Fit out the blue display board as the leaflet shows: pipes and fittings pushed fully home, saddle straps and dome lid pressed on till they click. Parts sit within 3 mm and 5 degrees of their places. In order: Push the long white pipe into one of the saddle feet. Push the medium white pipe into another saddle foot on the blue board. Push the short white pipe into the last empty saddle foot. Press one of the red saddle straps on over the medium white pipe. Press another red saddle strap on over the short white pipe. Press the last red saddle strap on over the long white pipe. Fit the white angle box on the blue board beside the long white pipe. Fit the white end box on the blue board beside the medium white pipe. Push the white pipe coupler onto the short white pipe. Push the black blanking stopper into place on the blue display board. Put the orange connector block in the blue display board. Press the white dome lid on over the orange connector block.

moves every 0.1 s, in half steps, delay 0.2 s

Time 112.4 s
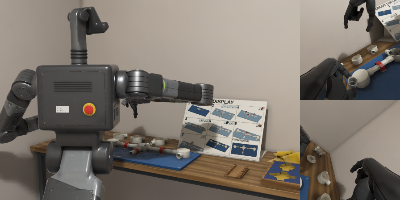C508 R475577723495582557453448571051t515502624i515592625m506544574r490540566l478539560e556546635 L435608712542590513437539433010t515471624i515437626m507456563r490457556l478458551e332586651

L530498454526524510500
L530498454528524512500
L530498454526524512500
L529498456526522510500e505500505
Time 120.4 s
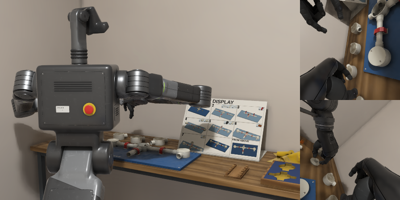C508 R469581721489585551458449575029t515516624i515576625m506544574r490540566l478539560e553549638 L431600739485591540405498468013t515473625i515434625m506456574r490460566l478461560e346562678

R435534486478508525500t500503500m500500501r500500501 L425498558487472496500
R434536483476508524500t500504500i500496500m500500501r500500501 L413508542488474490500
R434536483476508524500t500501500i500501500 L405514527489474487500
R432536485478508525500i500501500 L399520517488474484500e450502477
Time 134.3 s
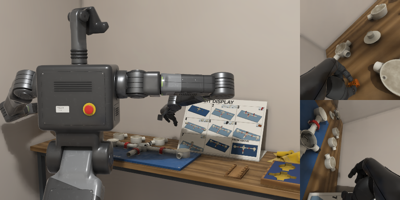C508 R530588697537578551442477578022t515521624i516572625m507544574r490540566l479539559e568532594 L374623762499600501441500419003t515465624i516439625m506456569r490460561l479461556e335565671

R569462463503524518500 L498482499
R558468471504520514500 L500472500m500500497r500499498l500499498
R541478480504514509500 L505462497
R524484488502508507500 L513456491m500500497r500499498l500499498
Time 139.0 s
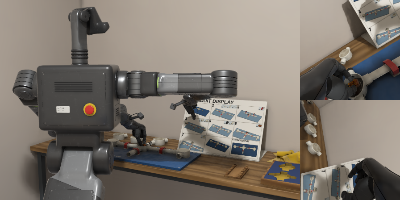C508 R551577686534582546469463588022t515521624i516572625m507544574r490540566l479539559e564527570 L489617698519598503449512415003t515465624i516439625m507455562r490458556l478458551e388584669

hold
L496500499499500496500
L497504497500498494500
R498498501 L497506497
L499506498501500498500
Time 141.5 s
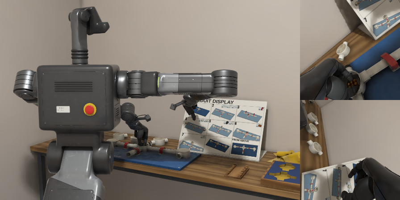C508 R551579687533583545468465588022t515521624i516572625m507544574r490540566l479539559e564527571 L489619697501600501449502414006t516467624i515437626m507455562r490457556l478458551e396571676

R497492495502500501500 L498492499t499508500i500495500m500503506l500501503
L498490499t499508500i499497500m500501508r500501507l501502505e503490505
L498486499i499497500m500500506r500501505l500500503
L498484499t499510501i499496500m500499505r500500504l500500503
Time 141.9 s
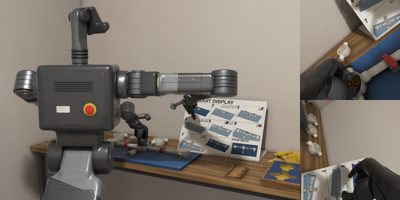C508 R551577686533582546468464588022t515521624i516572625m507544574r490540566l479539559e564527570 L489618697501600501449502414010t516470624i516433625m507457566r490459559l478459554e396571677

L495476503t499513501i500496500r500500502l500500502
L488466505501496498500t499513501r500500502e495474517
L474462518500492494500m499500501e478464525
L458466532500486492500t500498500l501500501e461476520
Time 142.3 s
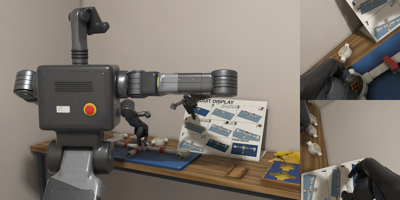C508 R551577686533582546468464588022t515521624i516572625m507544574r490540566l479539559e564527570 L489614698501600501449502414021t515478624i515428625m507457573r490459564l478460557e396569678

R498498501 L439478545501480488500t501494500m500500501e442496513
L424490555501476484500e427510506
L417496564501472482500l500501501e419514500
L412498566502470480500t500498500e419518491
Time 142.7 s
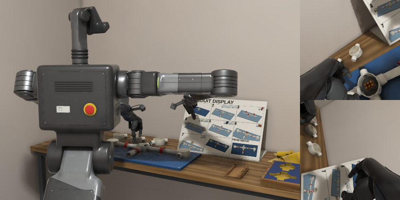C508 R551577686533582546468464588022t515521624i516572625m507544574r490540566l479539559e564527570 L479608705509600503461506408025t515482625i515427625m506457574r490460566l479460559e382565683

L413500565501470482500e423526484
L410500566501470482500e426522481
L410500566503470482500e431514480
L410498568504470480500e435508481
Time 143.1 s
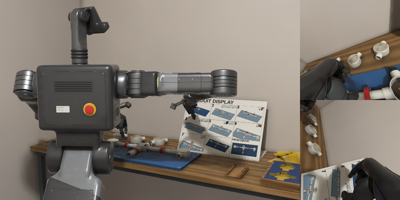C508 R551577686533582546468464588022t515521624i516572625m507544574r490540566l479539559e564527570 L461608720523597507484511402023t515479625i515427625m506457574r490460566l478461560e365569680

L413500565502470480500e441508481
L413502565501470482500e448506479
L410500566503470482500e452504478
L413500565503472482500e458504480
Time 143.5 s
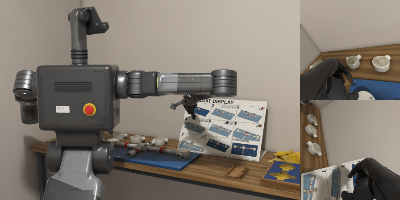C508 R551577686533582546468464588022t515521624i516572625m507544574r490540566l479539559e564527570 L442607735534593515508513401023t515479625i515427625m506457574r490460566l478461560e351571675

L412504566504470480500e464506481
L415508563502470480500e470506483
L426510554501474484500e479506486
L437512545502478486500e487506488
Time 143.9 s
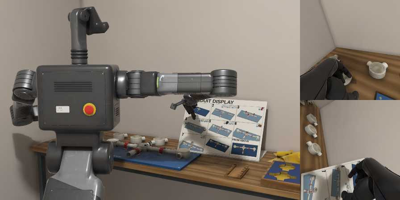C508 R551577686533582546468464588022t515521624i516572625m507544574r490540566l479539559e564527570 L425608748542588524529512405023t515479625i515427625m506457574r490460566l478461560e344572672

L458510532503486490500
L474506520502490494500
L485504508
hold
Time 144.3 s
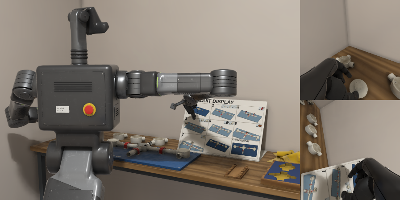C508 R551577686533582546468464588022t515521624i516572625m507544574r490540566l479539559e564527570 L412610759547583532545509411023t515479625i515427625m506457574r490460566l478461560e341573670

hold
hold
L505508504
L510520507
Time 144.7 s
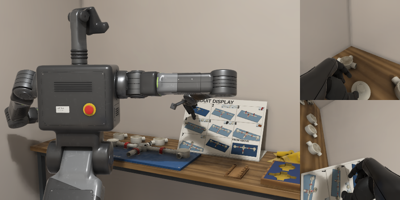C508 R551577686533582546468464588022t515521624i516572625m507544574r490540566l479539559e564527570 L411611760547582533547509412023t515479625i515427625m506457574r490460566l478461560e341573669

L516530511
L519536514
L518534516
L515528513
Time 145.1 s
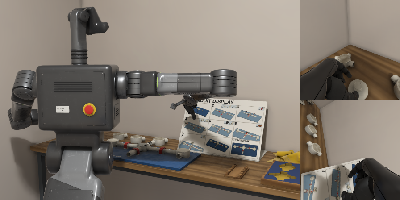C508 R551577686533582546468464588022t515521624i516572625m507544574r490540566l479539559e564527570 L414617762547582533547508412023t515479625i515427625m506457574r490460566l478461560e346576670

L510518507
L505512504
L501506502
hold
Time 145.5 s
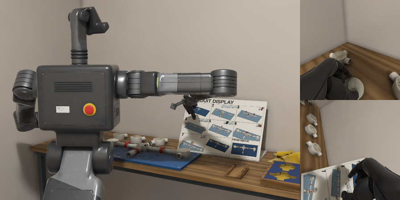C508 R551577686533582546468464588022t515521624i516572625m507544574r490540566l479539559e564527570 L417621764547582533547508412023t515479625i515427625m506457574r490460566l478461560e350577671

hold
Lt500497500i500503500
Lt500495500i500505500
L498498499t500495500i500505500
Lt500495500i500505500
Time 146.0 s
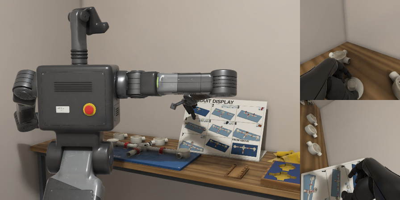C508 R551577686533582546468464588022t515521624i516572625m507544574r490540566l479539559e564527570 L417622764547582533547509412021t515478625i515428626m507457574r490460566l478461560e351578671

Lt500495500i500505500
Lt500495500i500506500
Lt500495500i500506500
Lt500496499i500505499
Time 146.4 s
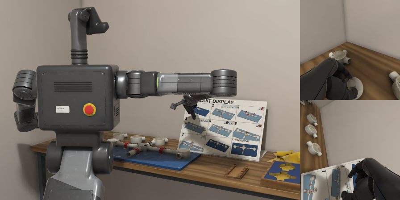C508 R551577686533582546468464588022t515521624i516572625m507544574r490540566l479539559e564527570 L417622764547582533547509412012t515472625i515434626m507457574r490460566l478461560e351578671

Lt501489496i502511496m500500497r500500498l501499498
Lt501482494i503517494r500500497
Lt502481494i503517494m500500497l501499497
Lt502481494i503518494m500500497r500500497
Lm500500497r500500497l500500498
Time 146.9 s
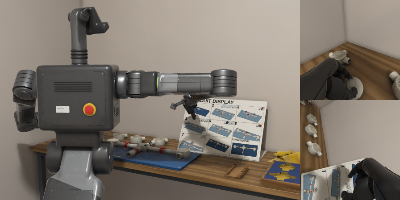C508 R551577686533582546468464588022t515521624i516572625m507544574r490540566l479539559e564527570 L417622764547582533547509412009t515471624i515436625m507457572r490460564l479460558e351578671

Lm500500497l500500498
Lm500500497r500500497l500500498
L498496499
L498492499m500500497r500499497l500499498
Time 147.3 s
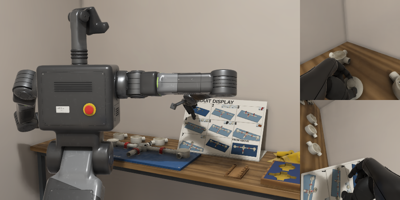C508 R551577686533582546468464588022t515521624i516572625m507544574r490540566l479539559e564527570 L417622764547582533547509412009t515470624i516436625m507456569r490460561l479460555e351578671

L498484499
L498474499m500500497r500499498l500499498e492486506
L501464496e491482510
L509458490500502500500
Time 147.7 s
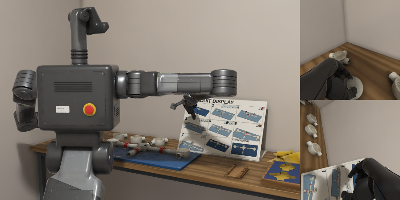C508 R551577686533582546468464588022t515521624i516572625m507544574r490540566l479539559e564527570 L417620764547582533547509412009t515470624i516436625m507456565r490459558l478459553e350577671

L523458479500504500500m500499499r500499499l500499499
L534460468500506500500
L551468452500508500500
L563476441500508500500
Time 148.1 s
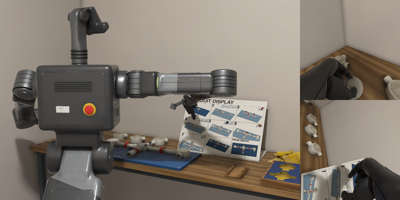C508 R551577686533582546468464588022t515521624i516572625m507544574r490540566l479539559e564527570 L420612762547582533546509412009t515470624i516436625m507456563r490458557l478458552e348574672

L569484434500510500500e520508502
L571488433500510500500e524508503
L573490434498510499500e530512502
L574490432498510499500e535516502
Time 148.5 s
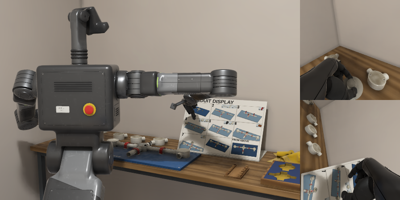C508 R551577686533582546468464588022t515521624i516572625m507544574r490540566l479539559e564527570 L433607749549582530540509409009t515470624i516436625m507455563r490458556l478458551e351576672

L574490430500510500500e539514501
L572492431500510500500e544514500
L571490433500512500500e546512499
L574490432500512500500e551512498
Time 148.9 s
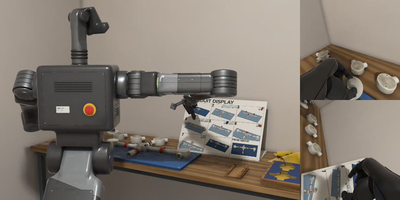C508 R551577686533582546468464588022t515521624i516572625m507544574r490540566l479539559e564527570 L452604732551582525533509406009t515470624i516436625m507455563r490458556l478458551e361579673

L573490434500510500500e554510499
L574490432498510499500t504482494r499499499e559510498
L572490431498510499500e560508494
L569490432501510498500e560508492
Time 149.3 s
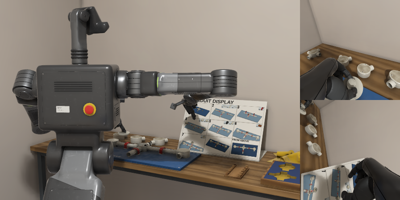C508 R551577686533582546468464588022t515521624i516572625m507544574r490540566l479539559e564527570 L466603719552582522526509404009t515470624i516436625m507455563r490458556l478458551e370581672

L563494439501510498500e557506491
L554502449500508500500e551506490
L542512462500506500500e541506487
L529522473500504500500e527510487
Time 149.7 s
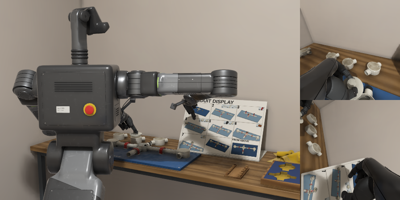C508 R551577686533582546468464588022t515521624i516572625m507544574r490540566l479539559e564527570 L482601704555582518518509402009t517470624i516436625m507455563r490457556l478458551e382583671

L515528485e512510489
L504528495
L498522499t501482495
L498514501
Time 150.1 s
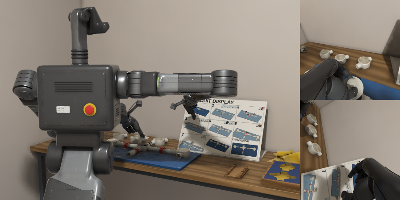C508 R551577686533582546468464588022t515521624i516572625m507544574r490540566l479539559e564527570 L489606697555582516515509402009t517470624i516436625m507455563r490457556l478458551e388585668

hold
hold
hold
L498502501498500499500
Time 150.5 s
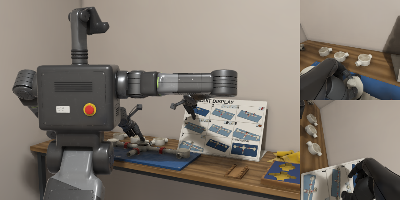C508 R551577686533582546468464587022t515521624i516572625m507544574r490540566l479539559e564527570 L489609697555582516515509402009t516470624i516436625m507455563r490457556l478458551e388586667

L498506501
L498508499498502501500
L498506499498502501500
L498506501498504499500
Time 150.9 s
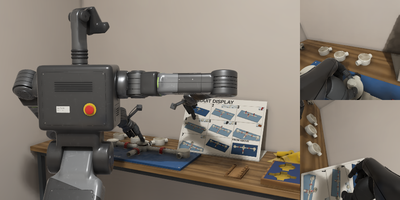C508 R551577686533582546468464588022t515521624i516572625m507544574r490540566l479539559e564527570 L489610697555582515515508401009t516470624i516436625m507455563r490457556l478458551e388586667

L498506501498508499500
L498504501498516499500
L499502504500522500500
L497502503500524500500
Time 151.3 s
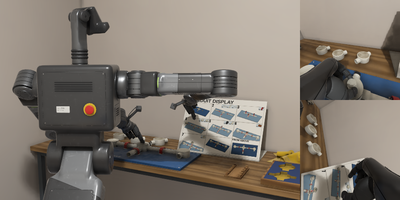C508 R551577686533582546468464587022t515521624i516572625m507544574r490540566l479539559e564527570 L489612697555583510508506401009t516470624i516436625m507455563r490457556l478458551e385586667

L497500503500524500500e476482518
L497500503500524500500
L499500504500524500500
hold
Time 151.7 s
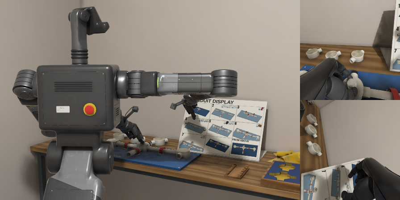C508 R551577686533582546468464587022t515521624i516572625m507544574r490540566l479539559e564527570 L489613698556583501492507401010t516470624i516436625m507455563r490457556l478458551e381584670

hold
L498498499500502500500
hold
Lt499481494
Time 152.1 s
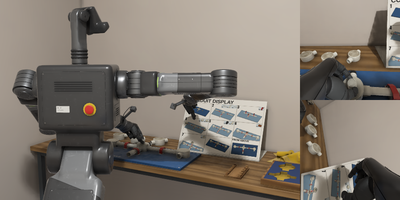C508 R551577686533582546468464587022t515521624i516572625m507544574r490540566l479539559e564527570 L489613698556583496483507402010t518470625i516437625m507455563r490457556l478458551e378582672

L498500499
L498502499
L500506500
L500508500
L498510499
L498512501
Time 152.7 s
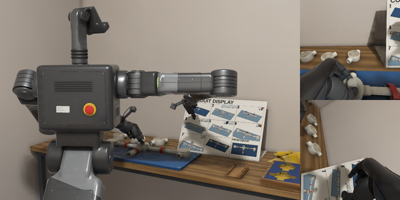C508 R551577686533582546468464587022t515521624i516572625m507544574r490540566l479539559e564527570 L489613698556583496483507402010t518470625i516437625m507455563r490457556l478458551e378582672

L498516501
L498518499
L498520499t497482494
L500520500
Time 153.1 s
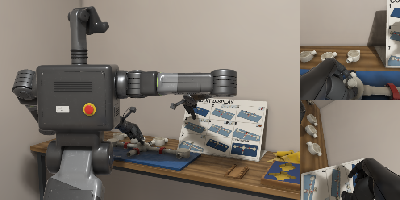C508 R551577686533582546468464587022t515521624i516572625m507544574r490540566l479539559e564527570 L489613698556582496483507402009t518470624i516437625m507455563r490457556l478458551e378583671

hold
Lt499482494
hold
L498518501t499486496i502514496
L500512500t499495499i500505499
L500504500t499500500i500499500
L500500500t500501500i500499500
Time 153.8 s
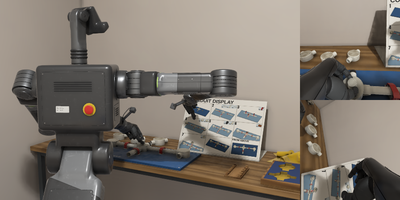C508 R551577686533582546468464587022t515521624i516572625m507544574r490540566l479539559e564527570 L489614698556583496483507402010t519471624i516436625m507455563r490457556l478458551e378583671

L500498500t499502500i500498500
L498496499t499503500i500498500
Lt499506500i500495500m500500502r500501501l500501501
L498490501t498506500i499494500m500501506r500501502l501502504
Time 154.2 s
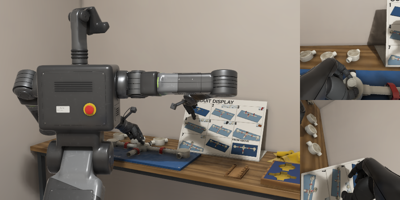C508 R551577686533582546468464588022t515521624i516572625m507544574r490540566l479539559e564527570 L489614697556583496483506402013t518472624i516434625m507455563r490457556l478458551e378583671

L498484499i499496500r500502506l500501503e502490509
L498472499t498502500m500500506r500501504l501502505e502486513
L495460496m499500506l500500503e501486513
L488450484r501502503l500500503e497486512
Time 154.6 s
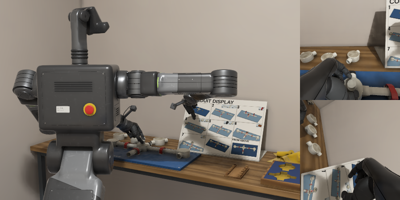C508 R551577686533582546468464587022t515521624i516572625m507544574r490540566l479539559e564527570 L489610697556583496483507402021t516478624i515428625m507456569r490459560l478460555e378581673

L481444472t499500500r501502503l500500502e493486509
L471446454r500501503e488492505
L464448438m500500501r500499503l501501502e485498502
L456450427e485500500
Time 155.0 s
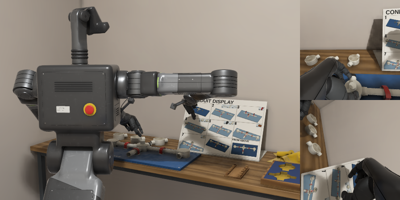C508 R551577686533582546468464587022t515521624i516572625m507544574r490540566l479539559e564527570 L485599691556583496483507402022t515479624i515428626m506457573r490461564l478460558e376578675

L455452425e490500499
L459458432e496502499
L466466445e502502501
L476476462e504500501
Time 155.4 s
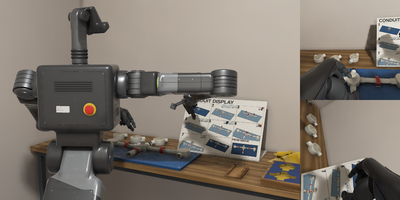C508 R551577686533582546468464587022t515521624i516572625m507544574r490540566l479539559e564527570 L476588675556583496483507402022t515479624i515428626m506457574r490460566l479461559e373579674

L486486477e506500502
L493494490e504500501
hold
hold
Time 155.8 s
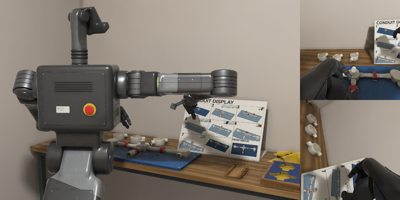C508 R551577686533582546468464587022t515521624i516572625m507544574r490540566l479539559e564527570 L472585670556583496483507402022t515479624i515428626m506457574r490460566l479461559e374579675

hold
hold
hold
hold
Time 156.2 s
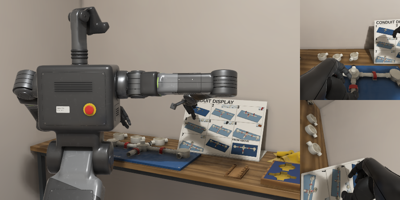C508 R551577686533582546468464588022t515521624i516572625m507544574r490540566l479539559e564527570 L472585669556583496483507402022t515479624i515428626m506457574r490460566l479461559e374579675

hold
hold
hold
hold
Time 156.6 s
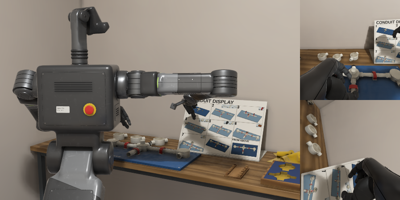C508 R551577686533582546468464587022t515521624i516572625m507544574r490540566l479539559e564527570 L472585669556583496483507402022t515479624i515428626m506457574r490460566l479461559e374579675

done
